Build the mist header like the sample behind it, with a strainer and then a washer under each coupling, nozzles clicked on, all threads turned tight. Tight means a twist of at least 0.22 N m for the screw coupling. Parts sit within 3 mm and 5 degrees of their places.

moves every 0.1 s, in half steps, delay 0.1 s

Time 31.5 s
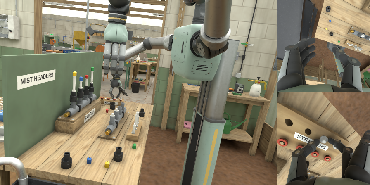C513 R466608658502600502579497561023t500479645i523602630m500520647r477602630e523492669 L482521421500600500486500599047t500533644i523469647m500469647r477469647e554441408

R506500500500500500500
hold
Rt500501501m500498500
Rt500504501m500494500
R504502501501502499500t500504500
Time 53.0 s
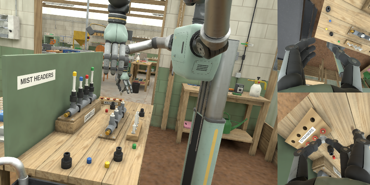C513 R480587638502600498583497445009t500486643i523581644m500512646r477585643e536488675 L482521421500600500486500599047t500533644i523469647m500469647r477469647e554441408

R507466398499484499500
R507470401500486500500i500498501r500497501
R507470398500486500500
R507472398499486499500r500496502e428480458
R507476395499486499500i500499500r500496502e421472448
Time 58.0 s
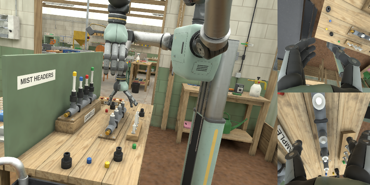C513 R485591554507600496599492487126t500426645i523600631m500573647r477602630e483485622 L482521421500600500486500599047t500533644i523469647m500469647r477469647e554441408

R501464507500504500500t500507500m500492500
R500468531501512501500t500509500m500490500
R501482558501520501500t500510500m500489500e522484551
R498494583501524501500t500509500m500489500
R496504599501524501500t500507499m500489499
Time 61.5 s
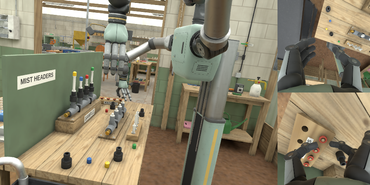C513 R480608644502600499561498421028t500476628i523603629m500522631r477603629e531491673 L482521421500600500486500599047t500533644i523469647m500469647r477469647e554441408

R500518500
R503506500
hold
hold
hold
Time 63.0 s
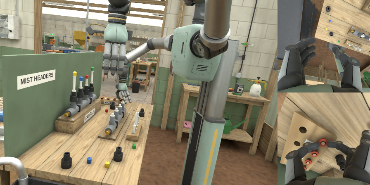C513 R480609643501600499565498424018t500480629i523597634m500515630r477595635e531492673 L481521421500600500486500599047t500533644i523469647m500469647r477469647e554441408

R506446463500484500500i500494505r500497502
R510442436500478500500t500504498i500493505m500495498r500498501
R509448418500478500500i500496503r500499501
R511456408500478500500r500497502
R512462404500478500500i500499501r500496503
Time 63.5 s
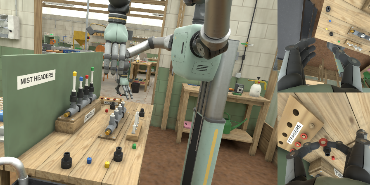C513 R482595626501600499578499437018t500481629i523591639m500516630r477591638e528489672 L482521421500600500486500599047t500533644i523469647m500469647r477469647e554441408

R512466401499478499500i500501500r500498501
R514472403499480499500
R514474400500480500500
R514478400500480500500r500498501e424488443
R514480400499478499500e424486437
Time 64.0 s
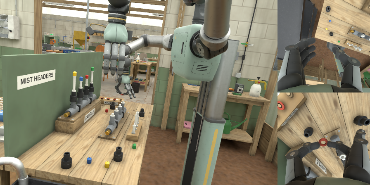C513 R485587599501600500589499454018t500481629i523590639m500516630r477589640e511486661 L482521421500600500486500599047t500533644i523469647m500469647r477469647e554441408

R512484401499478499500r500496502e426486430
R514490403500478500500
R512496421500480500500
R508502445500482500500m500495498r500497501
R504502473
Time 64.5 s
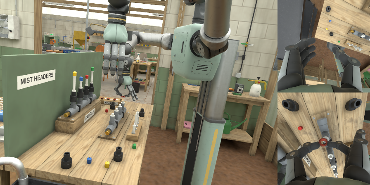C513 R487586577502600501596499472018t500481629i523590639m500516630r477584642e494485643 L481521420500600500486500599047t500533644i523469647m500469647r477469647e554441408

R504500493497496500500
hold
hold
hold
hold
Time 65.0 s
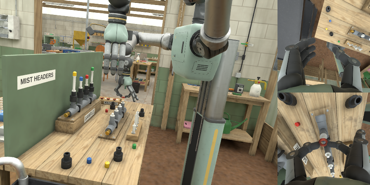C513 R488586576502600500597498474018t500481629i523590639m500516631r477582643e494485643 L482521421500600500486500599047t500533644i523469647m500469647r477469647e554441408

R499500501
R500500503
hold
R503498503
hold
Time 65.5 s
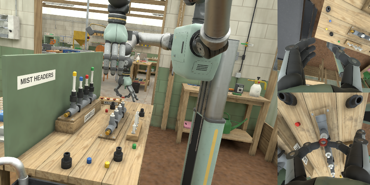C513 R487586576502600500597498474018t500481629i523590639m500516631r477582643e494485643 L482521421500600500486500599047t500533644i523469647m500469647r477469647e554441408

hold
R503512500496500501500
R504524499493500501500
R506524500
R503518500499500501500
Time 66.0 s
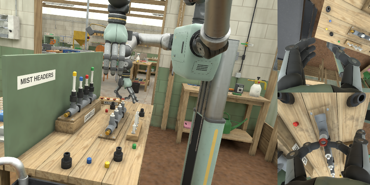C513 R488590576501600497597498474018t500481629i523590639m500516631r477582643e495488644 L482521421500600500486500599047t500533644i523469647m500469647r477469647e554441408

R501514501
R501514501
R501514501
R503512500
R503506500
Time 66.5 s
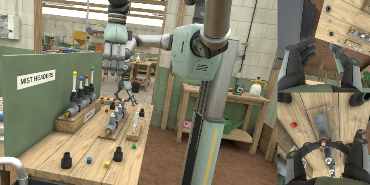C513 R488594576501600496597498474018t500481629i523590639m500516631r477582643e495490644 L482521421500600500486500599047t500533644i523469647m500469647r477469647e554441408

hold
hold
hold
hold
R503500503
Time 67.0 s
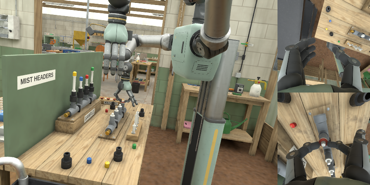C513 R488594576501600496597498474018t500481629i523590639m500516631r477582643e495490644 L482521421500600500486500599047t500533644i523469647m500469647r477469647e554441408

hold
hold
hold
hold
hold
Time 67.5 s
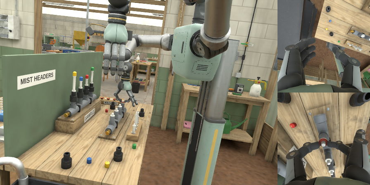C513 R488594576501600496597498474018t500481629i523590639m500516631r477582643e495490644 L482521421500600500486500599047t500533644i523469647m500469647r477469647e554441408

hold
hold
hold
hold
hold
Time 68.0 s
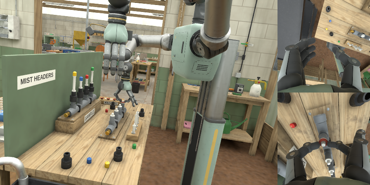C513 R488594576501600496597498474018t500481629i523590639m500516631r477582643e495490644 L482521421500600500486500599047t500533644i523469647m500469647r477469647e554441408

hold
hold
hold
hold
hold
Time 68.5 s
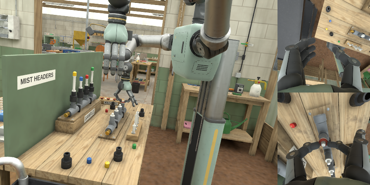C513 R488594576501600496597498474018t500481629i523590639m500516631r477582643e495490644 L482521421500600500486500599047t500533644i523469647m500469647r477469647e554441408

hold
hold
hold
hold
R503500500500502500500t500503498m500496499
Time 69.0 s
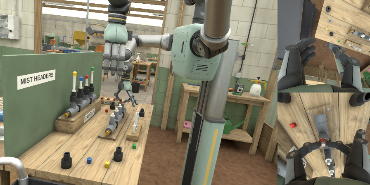C513 R488594576501600496597498474018t500481629i523590639m500516631r477582643e495490644 L482521421500600500486500599047t500533644i523469647m500469647r477469647e554441408

Rt500501500i500501500m500498500
R501500501499504501500t500499500m500501500
hold
R501500501500504500500t500499500i500500501
R501496501t500498500m500502500
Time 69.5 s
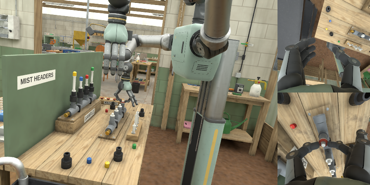C513 R488594576501600496596498471019t500480629i523591639m500517631r477582643e495491644 L482521421500600500486500599047t500533644i523469647m500469647r477469647e554441408

R501480501500502500500t500497500m500503500
R500464506500506500500t500496500i500504497m500505500r500508496
R494468531500514500500t500497500r500514492
R484480561500520500500i500511492r500515490e536482546
R479496585501522499500r500512491
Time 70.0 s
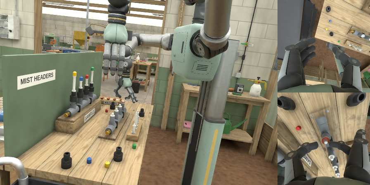C513 R486588582501600496592498462027t500477629i523593638m500521631r477594636e500487650 L482521420500600500486500599047t500533644i523469647m500469647r477469647e554441408

R472504600503524500500i500506495r500508494
R469512606503524500500i500504497r500505496
R469514606500524500500i500504497
R472516603500522500500r500501499
R472516600503522500500i500504496
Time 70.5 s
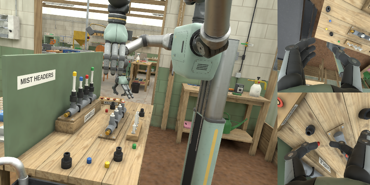C513 R478591610501600497582498442028t500476629i523599632m500522631r477602630e516488665 L482521421500600500486500599047t500533644i523469647m500469647r477469647e554440408

R472520600503522500500i500503497
R472524600503522500500
R472526600503524500500
R474526593501524501500i500501499
R481528575501522501500
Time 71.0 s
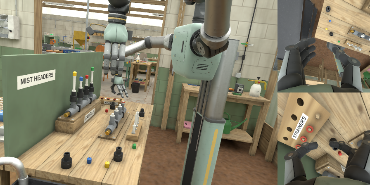C513 R469598636501600498567498426028t500476629i523602629m500522631r477602629e524490670 L482521421500600500486500599047t500533644i523469647m500469647r477469647e554440408

R487524549503518500500e490502496
R494514525501510499500
hold
hold
hold
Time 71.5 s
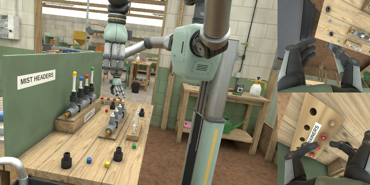C513 R467602643501600499561498421028t500476629i523602629m500522631r477602629e524491669 L481521421500600500486500599047t500533644i523469647m500469647r477469647e554441408

R503498500
hold
R501510499
R500532497
R501542499499500501500
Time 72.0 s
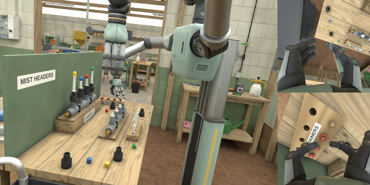C513 R467605643501600499561498421028t500476629i523603629m500522631r477602629e522492669 L482521421500600500486500599047t500533644i523469647m500469647r477469647e554441408

R501534501
R503520500
hold
hold
hold
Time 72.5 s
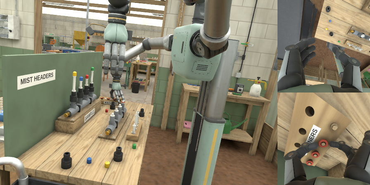C513 R467610643501600498561498421028t500476629i523603629m500522631r477602629e521494668 L482521421500600500486500599047t500533644i523469647m500469647r477469647e554441408

hold
hold
R501498499
R501496499
hold
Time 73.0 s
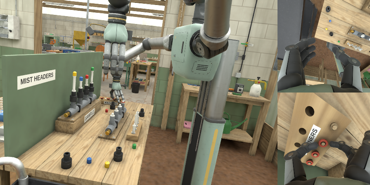C513 R467610643501600498561498421028t500476629i523603629m500522631r477602629e521493668 L482521421500600500486500599047t500533644i523469647m500469647r477469647e554441408

hold
hold
R500500500t500504500m500496500
R501500501500498500500t500505500m500495500
R503500500500496500500t500505500m500495500
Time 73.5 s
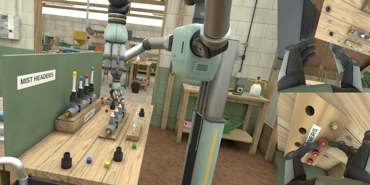C513 R467610643501600498561498421024t500478629i523603629m500519631r477602629e521494668 L482521421500600500486500599047t500533644i523469647m500469647r477469647e554441408

R503500500500496500500t500504500m500495500
R501498499500496500500t500498500m500499500
Rt500500499i500498502m500496498r500498502
R503500500501498501500t500501498i500494505m500495497r500494505
R503496500501496501500t500503498m500494497
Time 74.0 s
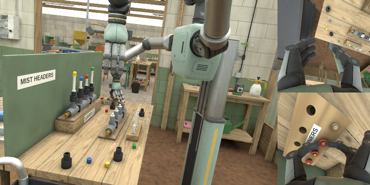C513 R467610643501600499564499423020t500479629i523601631m500516630r477601631e521494668 L482521421500600500486500599047t500533644i523469647m500469647r477469647e554441408

R503480497500494500500i500494505r500494505
R504462487500490500500t500503499i500494505m500496499r500494505
R509450460500484500500t500504499i500493505r500493505
R513446431500478500500i500493505r500495504
R516452414500478500500i500494504e477484488
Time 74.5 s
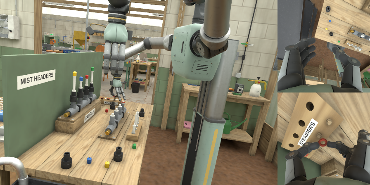C513 R469601635500600499573499431018t500480629i523591638m500515630r477591638e522491669 L482521421500600500486500599047t500533644i523469647m500469647r477469647e554441408

R519460405500478500500i500494504r500498501e469484483
R519468405501480499500m500495498r500500499e458490474
R521472404500480497500e451490470
R522476403499480499500r500497502
R521478401500480500500r500493504
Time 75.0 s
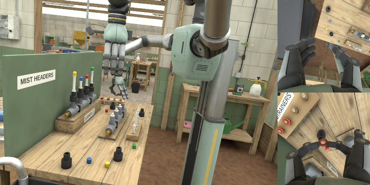C513 R474592609501600499585499447018t500480629i523585642m500515630r477590639e512487662 L481521421500600500486500599047t500533644i523469647m500469647r477469647e554441408

R521478401500482500500
R521480398499482499500r500496502
R522482400499480499500r500497501e440492436
R522484400500480500500e438486432
R522486403500480500500
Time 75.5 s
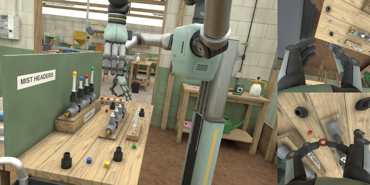C513 R479587582501600500593499463018t500480629i523585642m500515630r477582643e497485646 L482521421500600500486500599047t500533644i523469647m500469647r477469647e554441408

R521488401497480500500
R521490401497478500500
R521494404500478500500
R519498422500480500500
R513502445499482499500e478500446
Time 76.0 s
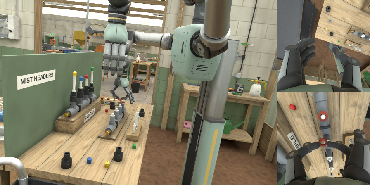C513 R484586557501600500598499482018t500480629i523585642m500515630r477581643e484486624 L482521421500600500486500599047t500533644i523469647m500469647r477469647e554441408

R507502473
hold
R501500504499500501500
hold
hold
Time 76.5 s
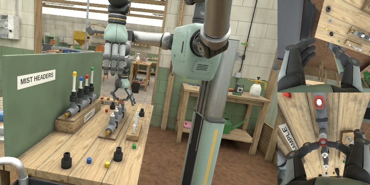C513 R485586553502600499599498487018t500480629i523585642m500515630r477581643e483486621 L482521421500600500486500599047t500533644i523469647m500469647r477469647e554441408

hold
hold
hold
R501500504
hold
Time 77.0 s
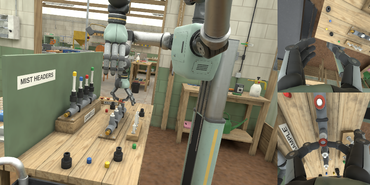C513 R485586553502600499599498487018t500480629i523585642m500515630r477581643e483486621 L482521421500600500486500599047t500533644i523469647m500469647r477469647e554441408

hold
hold
R503510503496500501500
R503522503493500501500
R503524503493500501500
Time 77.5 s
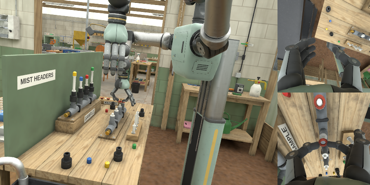C513 R485589554501600497599498487018t500480629i523585642m500515630r477581643e484488623 L482521420500600500486500599047t500533644i523469647m500469647r477469647e554441408

R503518503
R501512501
R501512501
R503514503
R503512503
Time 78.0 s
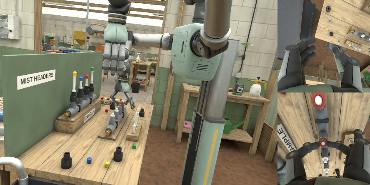C513 R485593554501600495599498487018t500480629i523585642m500515630r477581643e484491624 L482521421500600500486500599047t500533644i523469647m500469647r477469647e554441408

R501506501
hold
hold
hold
Rt500503499m500496499
